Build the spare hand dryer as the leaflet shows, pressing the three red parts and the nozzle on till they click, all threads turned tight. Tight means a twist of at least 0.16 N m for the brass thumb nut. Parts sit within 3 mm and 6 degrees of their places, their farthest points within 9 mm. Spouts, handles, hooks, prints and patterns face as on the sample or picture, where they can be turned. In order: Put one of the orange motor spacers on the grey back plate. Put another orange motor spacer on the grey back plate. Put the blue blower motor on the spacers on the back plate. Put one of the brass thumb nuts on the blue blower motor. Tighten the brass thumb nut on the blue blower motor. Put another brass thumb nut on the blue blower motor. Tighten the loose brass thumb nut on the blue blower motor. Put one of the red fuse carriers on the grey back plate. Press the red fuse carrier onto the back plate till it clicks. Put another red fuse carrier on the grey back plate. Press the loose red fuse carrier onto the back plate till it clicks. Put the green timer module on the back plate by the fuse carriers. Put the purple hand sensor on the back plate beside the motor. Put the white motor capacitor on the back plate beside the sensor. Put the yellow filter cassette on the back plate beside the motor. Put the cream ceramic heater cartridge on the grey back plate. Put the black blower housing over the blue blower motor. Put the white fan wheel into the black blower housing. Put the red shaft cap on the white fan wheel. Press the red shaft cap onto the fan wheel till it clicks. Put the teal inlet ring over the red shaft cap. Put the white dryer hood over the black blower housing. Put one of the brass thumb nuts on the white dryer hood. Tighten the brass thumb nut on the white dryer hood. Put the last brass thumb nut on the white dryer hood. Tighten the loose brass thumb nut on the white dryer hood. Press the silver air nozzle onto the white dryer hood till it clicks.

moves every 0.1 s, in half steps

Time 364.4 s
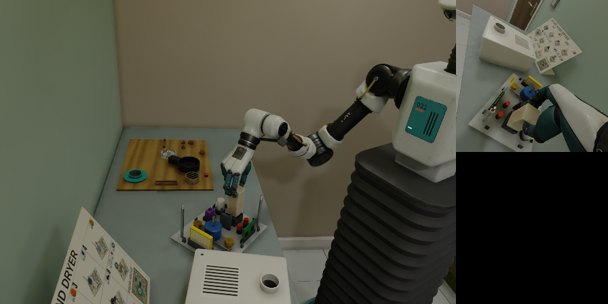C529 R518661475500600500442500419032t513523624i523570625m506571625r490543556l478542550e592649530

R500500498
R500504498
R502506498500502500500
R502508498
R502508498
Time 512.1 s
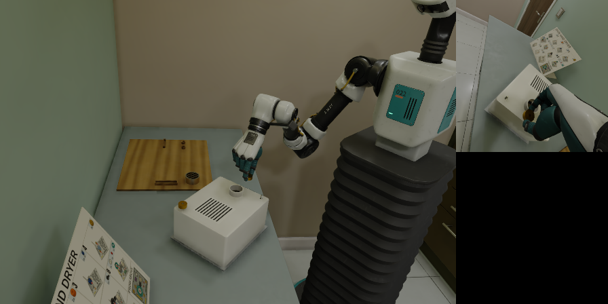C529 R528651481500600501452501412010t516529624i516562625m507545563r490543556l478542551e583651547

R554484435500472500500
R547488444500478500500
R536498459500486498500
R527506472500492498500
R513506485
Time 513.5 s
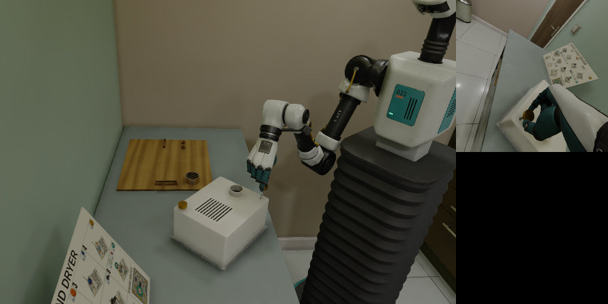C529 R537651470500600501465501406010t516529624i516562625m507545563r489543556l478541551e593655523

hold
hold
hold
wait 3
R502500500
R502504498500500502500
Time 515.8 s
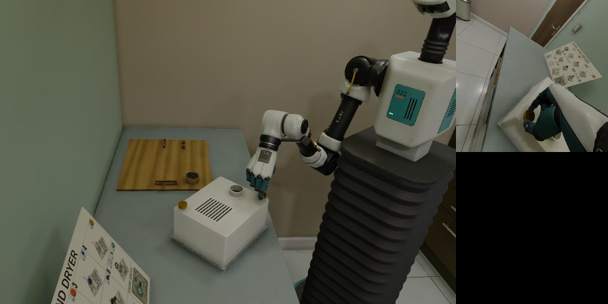C529 R537659469498600500465499406010t515529624i516563625m507545563r489543556l478541551e599657526

hold
R502498498
hold
hold
hold
Ri502484494
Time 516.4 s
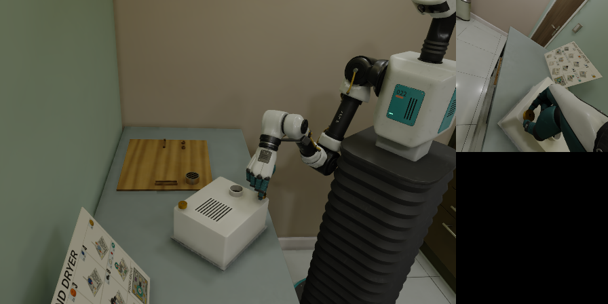C529 R537659469498600500465499406010t515529624i516563625m507545563r489543556l478541551e599657526

R504500500t501508498i501492498
R504500500500500498500t500499500i501500500
R504502500t500497500i500502500
R504504500500500496500t500495500i500504500
R512502497t500492500i500508500m500499503r500499502l501499502
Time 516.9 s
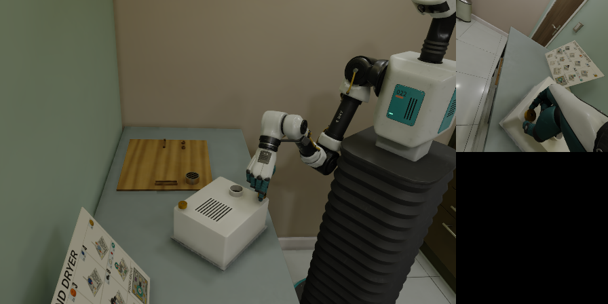C529 R537660470500600500465500406015t515525624i515567625m507545563r489543556l478541551e598657527

R522498496t500494501i500509500m500499507r501497504l500499503
R530496503i500505500m500498507r500498506l501498506
R531496511m500500506r500499504l500500504
R518498518m500500505l501500502
R502498516r500500502l500500502
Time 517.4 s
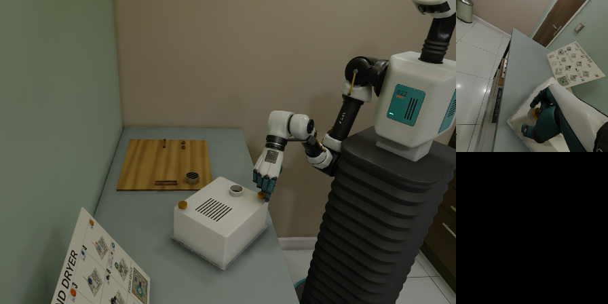C529 R543660472500600500465500406023t515520625i515573625m507543573r490540562l478540556e604658527

R487498509
R482496498r500500502
R478498496r500500502l501500502
R476498500i498499500r500500502
R479498506i498498500r500500502
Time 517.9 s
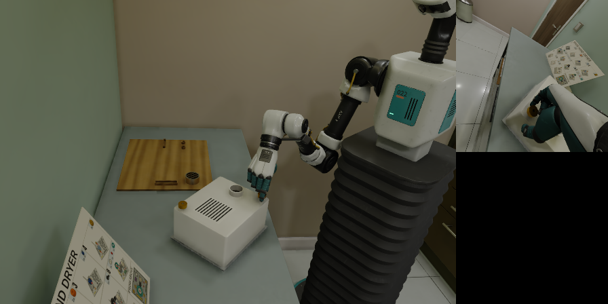C529 R538660472501600500465500406024t515520625i515576626m507543574r490540565l479540559e598657531

R483498512i499497500
R489496515
R492498517i500495499
R498498520i500494499
R502498520l500499500
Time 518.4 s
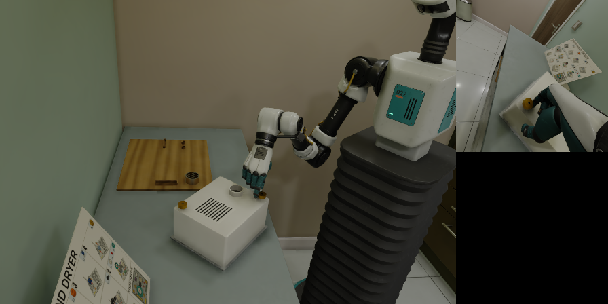C529 R535660476500600500465500406024t515520625i514575625m507543574r490540566l479540559e593656539

R499496516i501494499
R489496507
R488498483
R494498457i500502501
R517496447i500503501
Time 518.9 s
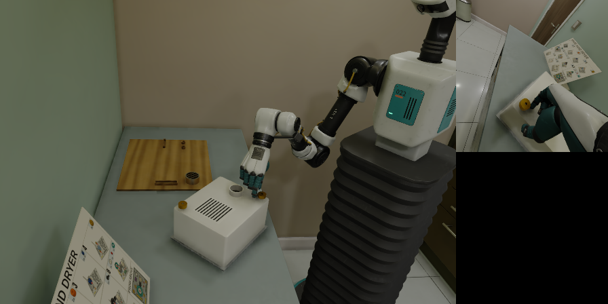C529 R533660473501600500465500406022t515520625i515571625m507543574r490540566l479539559e592655537

R538496455
R552498483
R552498507
R530496521
R506496521
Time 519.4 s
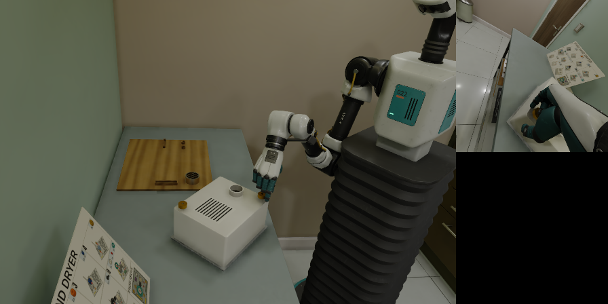C529 R543660472500600500465500406023t515520625i515573626m507543574r490540566l479539559e603658527

R487498509
R482498496
R478498494
R476498500
R477500506
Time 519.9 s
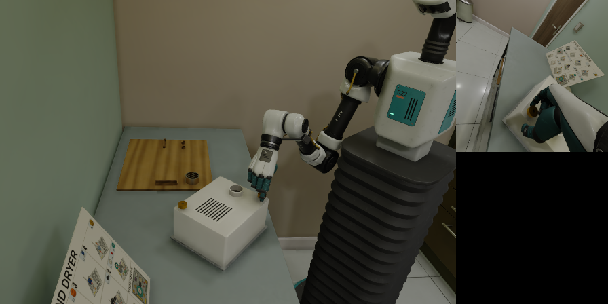C529 R538660472500600500465500406024t515520625i515576626m507543574r490540566l479539559e598657531

R481498512i499497499
R488498517
R492496519i500495499
R500496520
R504498518i501495500
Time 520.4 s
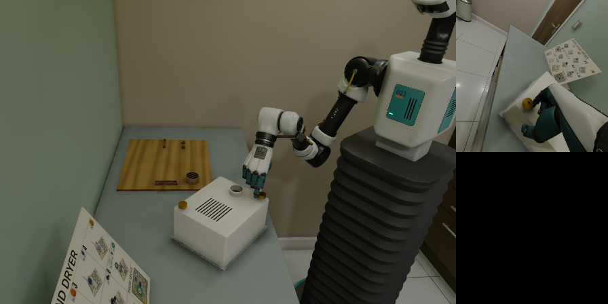C529 R535660477500600500465500406024t515520625i514575625m507543574r490540566l479539559e593656539

R499498516i501494500
R489498507
R488498483
R494496457i500501500
R517496447i500503500
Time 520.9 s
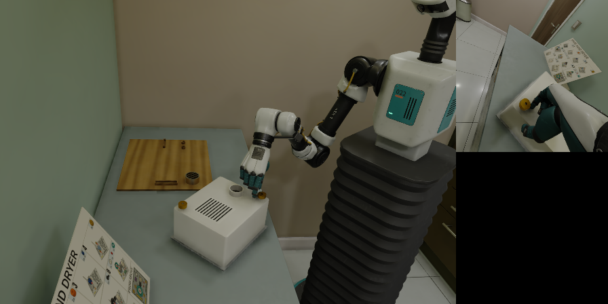C529 R534660474501600500465500406022t515520625i515571625m507543574r490540566l479539559e592655537

R534496455
R530498475
R515496491
hold
hold
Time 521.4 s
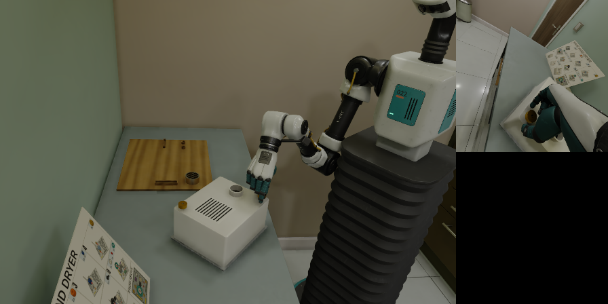C529 R538660469500600500465500406023t515520625i515573625m507543574r490540566l479539559e599657526

hold
hold
hold
R502498496
R502498496
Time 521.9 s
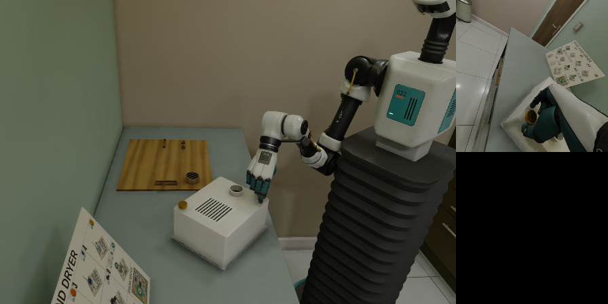C529 R538660469500600500465500406023t515520625i515573625m507543574r490540566l479539559e599657526

hold
hold
hold
R522496506
R539496516
R532498519
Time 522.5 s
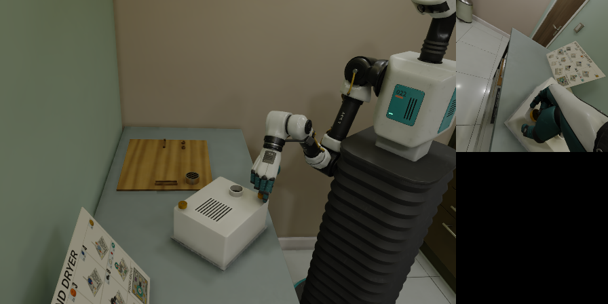C529 R542660471500600500465500406023t515520625i515573625m507543574r490540566l479539559e602658526

R508498517
R489498509
R480498498
R478498496
R476498498i499499500
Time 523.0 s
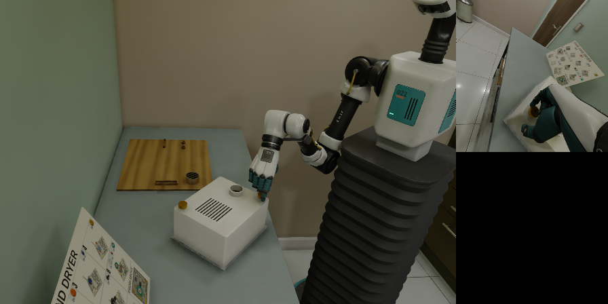C529 R539660472501600500465500406024t515520625i516575625m507543574r490540566l479539559e599657530

R479498506
R483496512
R488496517i499497500
R494498518
R500498520500500502500i500495500
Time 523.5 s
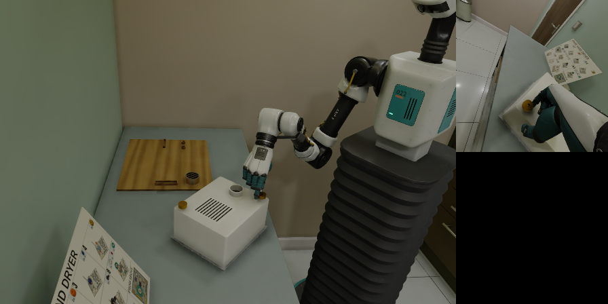C529 R535660475500600500465500406024t515520625i514576626m507543574r490540566l479539559e594656537

R504498520i500495499
R497498516i501494499
R489498507i501494499
R488496483
R494496457i500501500
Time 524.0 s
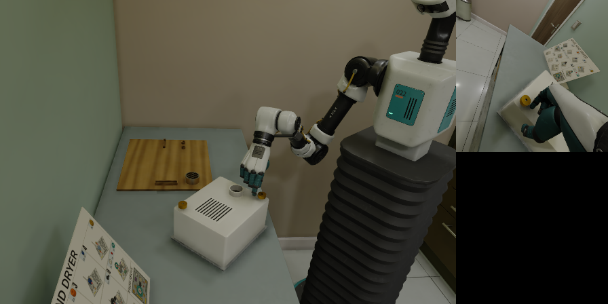C529 R533660476500600499465499406022t515520625i515570625m507543574r490540566l479539559e591655542

R517496447i500503501
R538498457
R552498483i500501500
R550496507
R530496519
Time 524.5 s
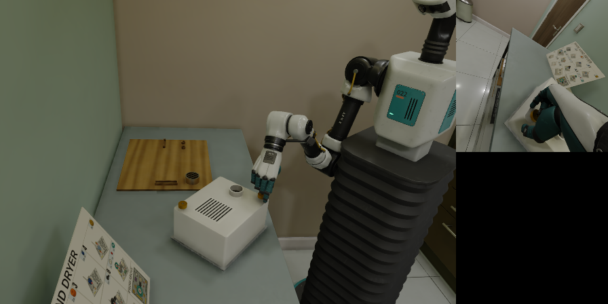C529 R542660471499600499465499406023t515520625i515573625m507543574r490540566l479539559e603658526

R506496519
R489498509
R482498498
R478498494
R476498498
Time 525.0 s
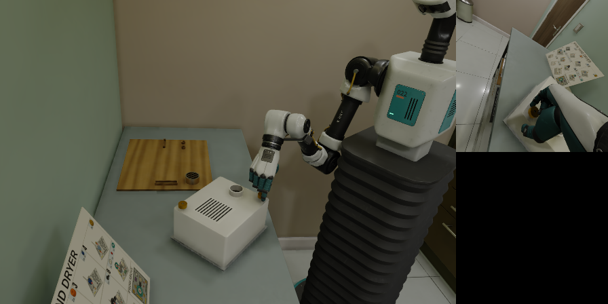C529 R539660472500600500465499406024t515520625i515575625m507543574r490540566l479539559e600657530

R477498506
R481498512
R488498517
R494498518i500496500
R500498520
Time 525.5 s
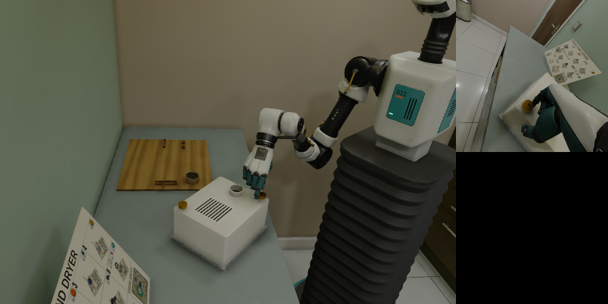C529 R535660475500600500465499406024t515520625i514576626m507543574r490540566l479539559e594656537

R502498520
R497498516i500494500
R489496507i501494499
R488496483
R494496459i500501500
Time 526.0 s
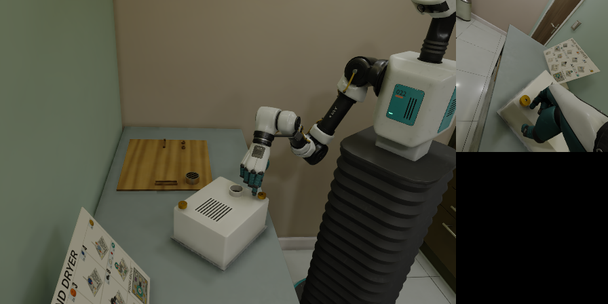C529 R533660476500600499465499406021t515520625i515570625m507543574r490540566l479539559e591655542

R515498451
R532498461i500503501
R528498481i500502500
hold
hold
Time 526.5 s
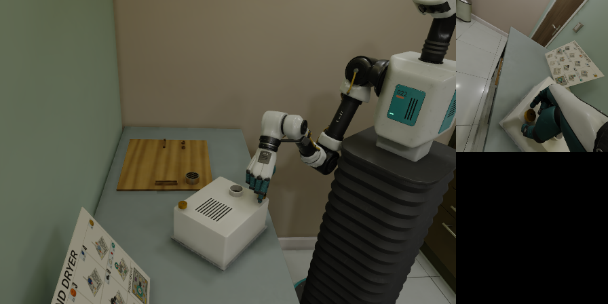C529 R537660470500600500465500406023t515520625i515573626m507543574r490540566l479539559e598657528

hold
hold
hold
R504496496
hold
